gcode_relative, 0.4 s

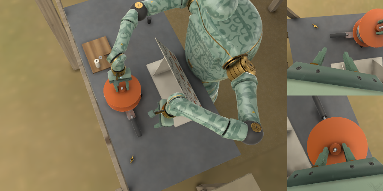R 596 41 134, 5 32 -94, 98 -20 -1, 45. L 510 281 220, 33 -10 -94, -32 -95 -1, 54. Base. Camera 693 519 1276, -15 -33 -93, -93 38 2

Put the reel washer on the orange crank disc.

T1 G91 G1 X0.1 Y-0.6 Z10.4
